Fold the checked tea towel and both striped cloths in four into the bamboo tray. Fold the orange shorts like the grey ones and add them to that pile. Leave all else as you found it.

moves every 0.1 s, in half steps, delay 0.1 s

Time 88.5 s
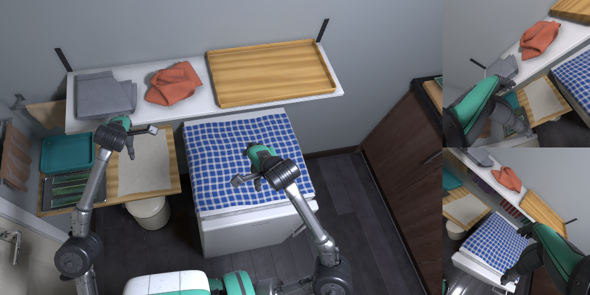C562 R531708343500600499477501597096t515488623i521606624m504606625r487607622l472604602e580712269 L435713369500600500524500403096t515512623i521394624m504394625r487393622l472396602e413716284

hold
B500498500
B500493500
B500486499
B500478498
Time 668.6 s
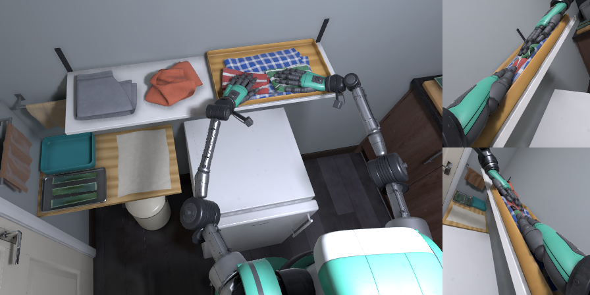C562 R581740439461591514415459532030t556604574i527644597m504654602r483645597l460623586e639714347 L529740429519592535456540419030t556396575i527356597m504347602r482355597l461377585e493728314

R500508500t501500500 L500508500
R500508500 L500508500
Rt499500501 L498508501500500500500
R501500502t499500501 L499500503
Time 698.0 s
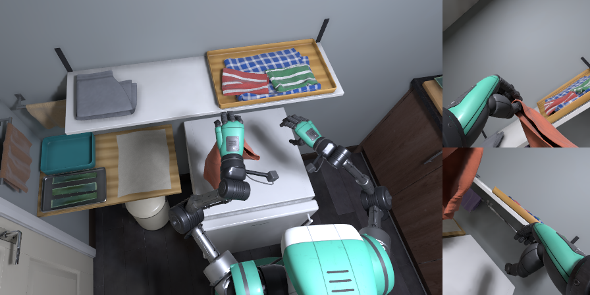C562 R573750401464581546450441564060t515510625i521584625m504585625r488585622l472587609e663783347 L516687371495559581503581441000t515458624i522445626m504448625r487443621l473451609e480754321

hold
hold
hold
hold
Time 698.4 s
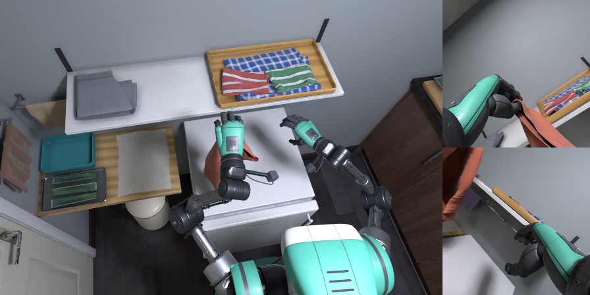C562 R573750401464581546450441564060t515510625i521584625m504584625r488585622l472587609e663783346 L515687371495559581503581441000t515458624i522445626m504448625r487443621l473451609e480754321

hold
hold
hold
hold
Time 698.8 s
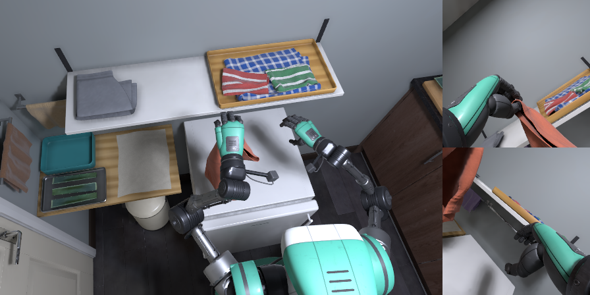C562 R573750401464581546450441564060t515510625i521584625m504584625r488585622l472587609e663783346 L515687371495559581503581441000t515458624i522445626m504448625r487443621l473451609e480754321

hold
hold
hold
hold
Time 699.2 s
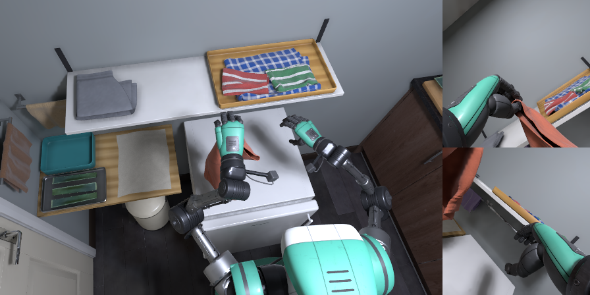C562 R573750401464581546450441564060t515510625i521584625m504584625r488585622l472587609e663783346 L515687371495559581503581441000t515458624i522445626m504448625r487443621l473451609e480754321

hold
hold
hold
hold
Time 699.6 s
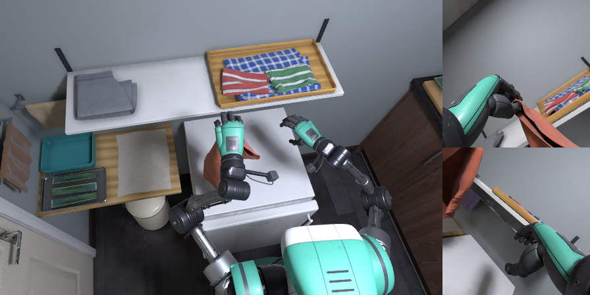C562 R573750401464581546450441564060t515510625i521584625m504584625r488585622l472587609e663783346 L515687371495559581503581441000t515458624i522445626m504448625r487443621l473451609e480754321

hold
hold
hold
hold
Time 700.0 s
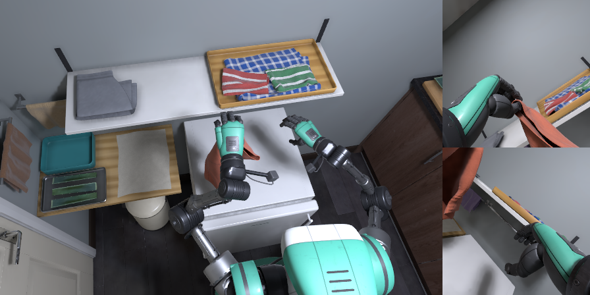C562 R573750401464581546450441564060t515510625i521584625m504584625r488585622l472587609e663783346 L515687371495559581503581441000t515458624i522445626m504448625r487443621l473451609e480754321

hold
hold
hold
hold
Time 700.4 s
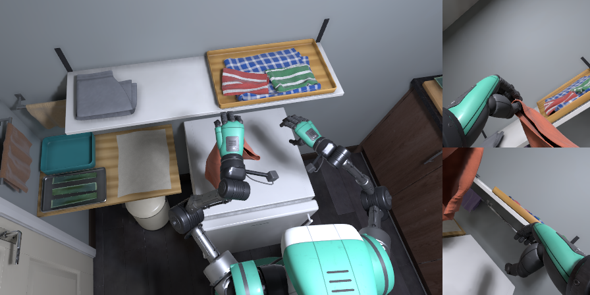C562 R573750401464581546450441564060t515510625i521584625m504584625r488585622l472587609e663783346 L515687372495559581503581441000t515458624i522445626m504448625r487443621l473451609e480754321

hold
hold
hold
hold
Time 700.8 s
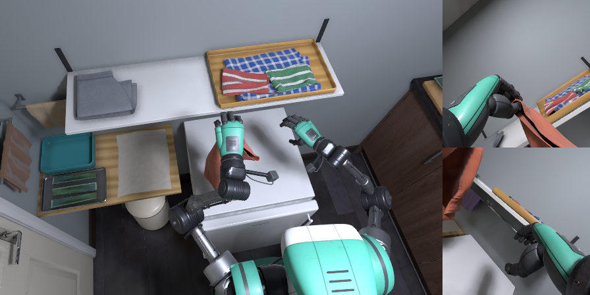C562 R573750401464581546450441564060t515510625i521584625m504584625r488585622l472587609e663783346 L515687372495559581503581441000t515458624i522445626m504448625r487443621l473451609e480754321

hold
hold
hold
hold
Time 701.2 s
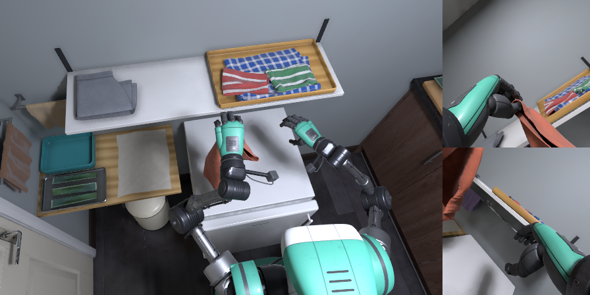C562 R573750401464581546450441564060t515510625i521584625m504584625r488585622l472587609e663783346 L515687372495559581503581441000t515458624i522445626m504448625r487443621l473451609e480754321

hold
hold
hold
hold
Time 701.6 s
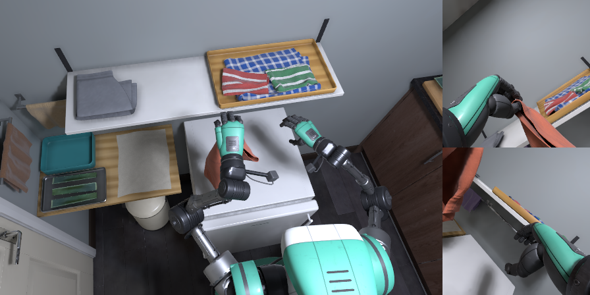C562 R573750401464581546450441564060t515510625i521584625m504584625r488585622l472587609e663783346 L515687372495559581503581441000t515458624i522445626m504448625r487443621l473451609e480754321

hold
hold
hold
hold
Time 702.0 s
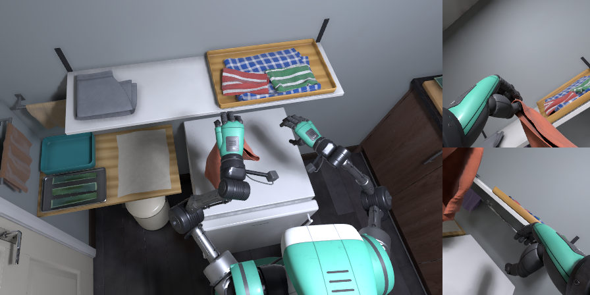C562 R573750401464581546450441564060t515510625i521584625m504584625r488585622l472587609e663783346 L515687372495559581503581441000t515458624i522445626m504448625r487443621l473451609e480754321

hold
hold
hold
hold
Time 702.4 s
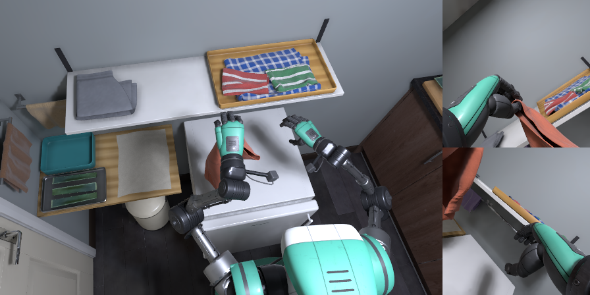C562 R573750401464581546450441564060t515510625i521584625m504584625r488585622l472587609e663783346 L515687372495559581503581441000t515458624i522445626m504448625r487443621l473451609e480754321

hold
hold
hold
hold
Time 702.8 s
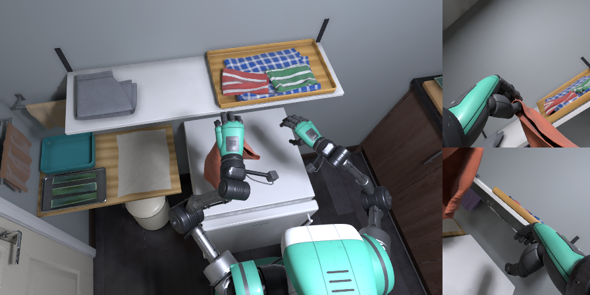C562 R573750401464581546450441564060t515510625i521584625m504584625r488585622l472587609e663783346 L515687372495559581503581441000t515458624i522445626m504448625r487443621l473451609e480754321

hold
hold
hold
hold
R502500499497498504500t500495500i500505500m500505500r500505500l500504500
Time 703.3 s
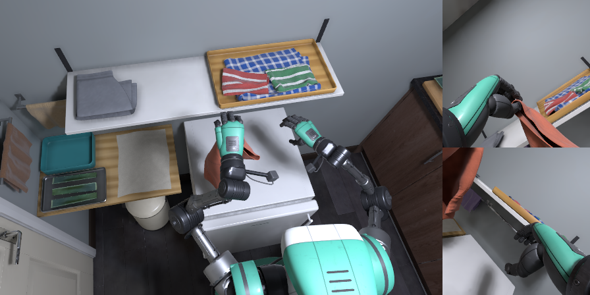C562 R573750401464581546450441564060t515510625i521584625m504585625r488585622l472587609e663783346 L515687372495559581503581441000t515458624i522445626m504448625r487443621l473451609e480754321

R502502499494498505500t500489500i500510500m500510500r500510500l500508498
R500506500487496511500
R497508499485494514500l500504498
R497508499480494519500l500502499
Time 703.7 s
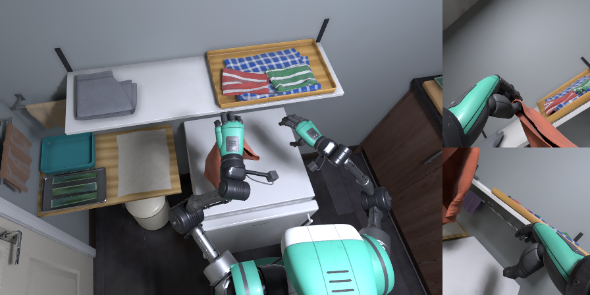C562 R573751400458581540452442566079t515500625i521594625m504594625r487594622l472594607e664784346 L515687371495559581503581441000t515458624i522445626m504448625r487443621l473451609e480754321

R497510499477494522500
R495510498476492523500
R493512499476492523500l500499500
R491510500474492524500l500499500
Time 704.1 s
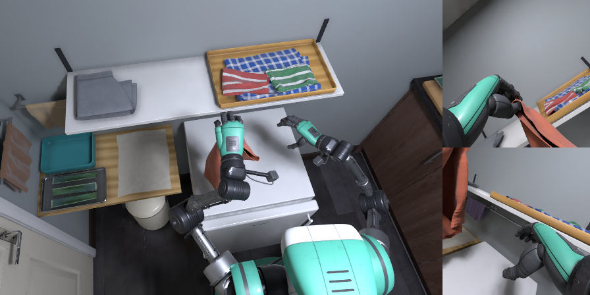C562 R572753400444579525457447573081t515499625i521594625m504594625r487595622l472596607e663788345 L515687372495559581503581441000t515458624i522445626m504448625r487443621l473451609e480754321

R491512500474492524500l500499501
R490510498476492523500l501499501
R488510497476492523500
R486510498476492523500l500501500
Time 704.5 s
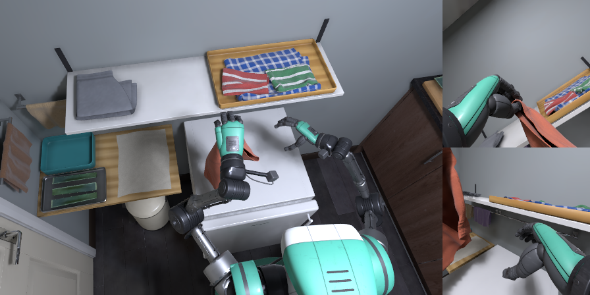C562 R569755399430571507461454580081t515499625i521594625m504594625r487595622l472594607e661793343 L515688372495559581503581441000t515458624i522445626m504448625r487443621l473451609e480754321

R484512499474492524500
R484510499474492524500
R486510498476492523500
R483508497476492525500
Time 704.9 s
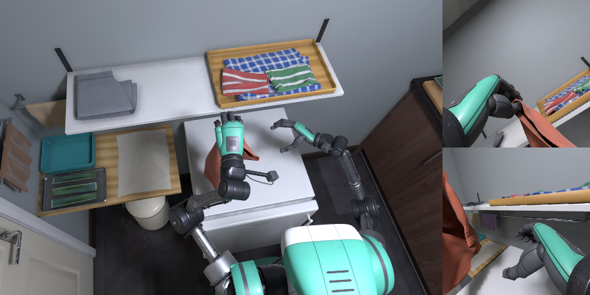C562 R565757398418556488464464586081t515499625i521594625m504594625r487595622l472594607e657800341 L515688372495559581503581441000t515458624i522445626m504448625r487443621l473451609e480754321

R483510497476492523500
R481510498476492523500
R481508498476492523500
R479508497476492523500
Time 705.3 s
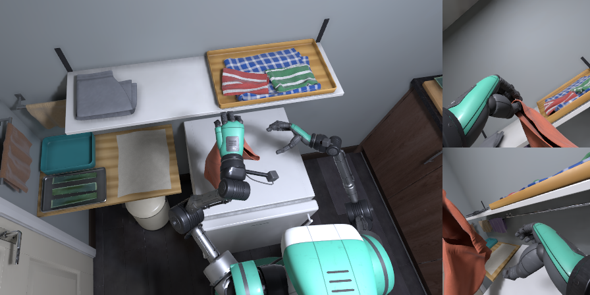C562 R561758397412540476464473589081t515499625i521594625m504594625r487595622l472594607e654804340 L515687372495559581503581441000t515458624i522445626m504448625r487443621l473451609e480754321

R476508496474492524500
R471510496474492524500
R469508495476492523500
R468508493476492523500
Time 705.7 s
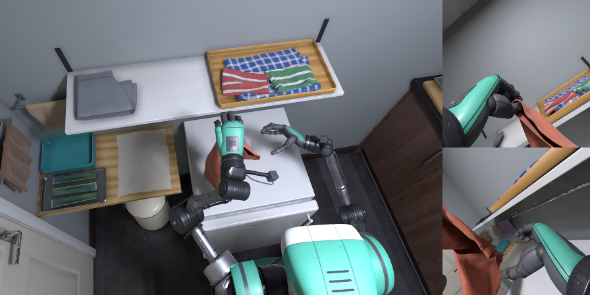C562 R556759396408519466462483591081t515499625i521594625m504594625r487595622l472594607e648809338 L515687372495559581503581441000t515458624i522445626m504448625r487443621l473451609e480754321

R466508494476492523500
R464508495476492523500
R463506493476492523500
R466506494479494521500
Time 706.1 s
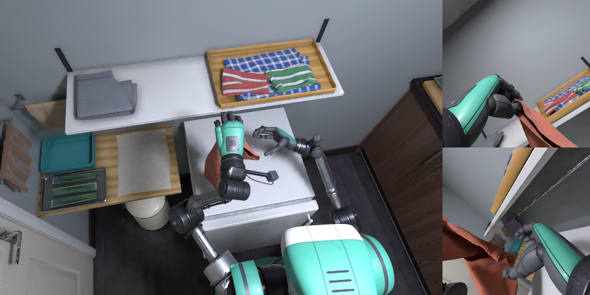C562 R548760395409497459459493591081t515499625i521594625m504594625r487595622l472594607e641813335 L515687372495559581503581441000t515458624i522445626m504448625r487443621l473451609e480754321

R471504494482494518500e482508491
R479502497486496513500e496500497
R488502497491498509500e502500499 L502498499
R495502498495498504500e502502499
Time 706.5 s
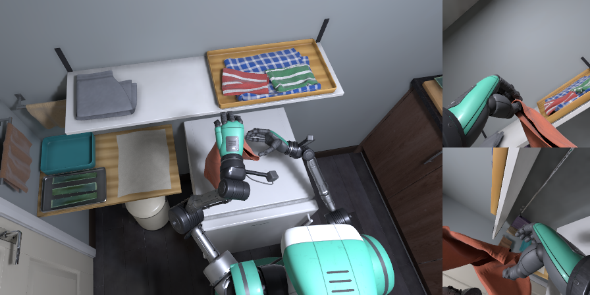C562 R543760394412481457456499590081t515499625i521594625m504594625r487595622l472594607e636816333 L515687371495559581503581441000t515458624i522445626m504448625r487443621l473451609e480754320

hold
hold
hold
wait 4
R495498498
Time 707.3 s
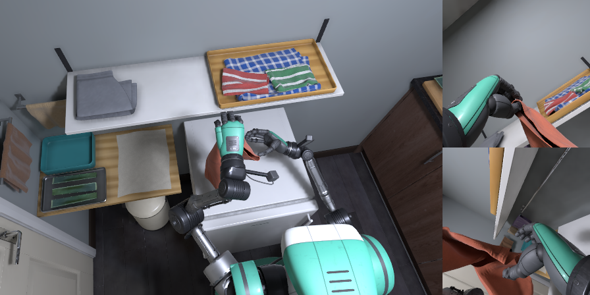C562 R543761394412479456455499589081t515499625i521594625m504594625r487595622l472594607e636816333 L516687372495559581503581441000t515458624i522445626m504448625r487443621l473451609e480754321

R491498495
R485496492
R480494490500498500500e504492509
R474492488498496501500e509486514
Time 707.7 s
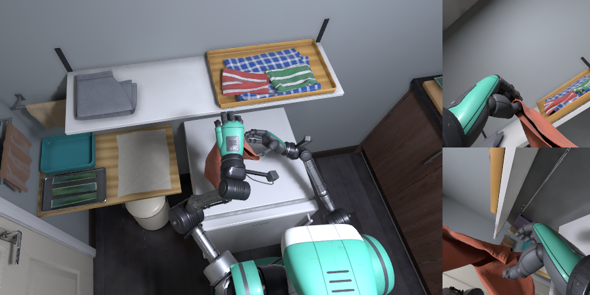C562 R540760393413480456455499589081t515499625i521594625m504594625r487595622l472594607e635816333 L516687372495559581503581441000t515458624i522445626m504448625r487443621l473451609e480754321

R472494487e502486513
R469492486500498500500
R468490484500496500500e493488512
R466492485e502484517
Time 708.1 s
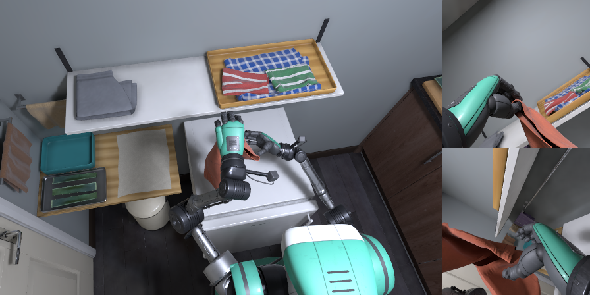C562 R534759390414479454453500588081t515499625i521594625m504594625r487595622l472594607e635813335 L516687372495559581503581441000t515458624i522445626m504448625r487443621l473451609e480754320

R468494484499498498500
R469492486500498500500
R469490486500496500500e490488511
R472492487e498484514
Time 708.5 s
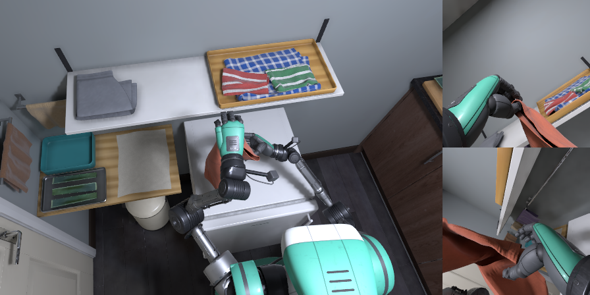C562 R527757387415479452451500587081t515499625i521594625m504594625r487595622l472594607e634811338 L516687372495559581503581441000t515458624i522445626m504448625r487443621l473451609e480754321

R479496488e502484513
R485496492500498500500e498490505
R488496494
hold
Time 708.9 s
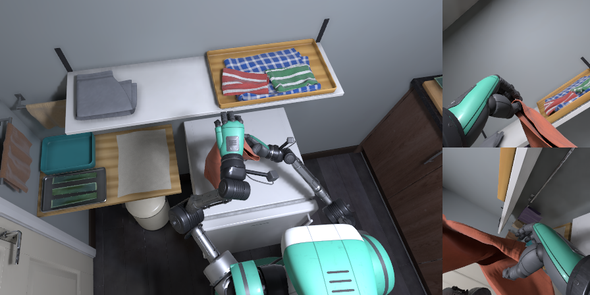C562 R523756385416479451450500586081t515499625i521594625m504594625r487595622l472594607e634808340 L516687372495559581503581441000t515458624i522445626m504448625r487443621l473451609e480754320

hold
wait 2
Rt500503500i500495500m500496500r500496500l500496502
Rt500509500i500490500m500490500r500490500l500490502
Rt500511500i500487500m500488500r500488500l500488502
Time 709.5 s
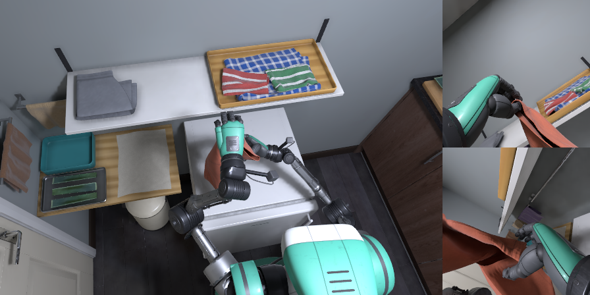C562 R522756385416479451449500586079t515499625i521593625m504594625r488594622l472594608e633807340 L516687372495559581503581441000t515458624i522445626m504448625r487443621l473451609e480754320

Rt500511500i500487500m500488500r500488500l500489500
Rt500510500i500488500m500488500r500488500l500490500
Rt500510500i500495500m500493500r500495500l500496500
Rt500509500i500495500m500495500r500495500l500497500
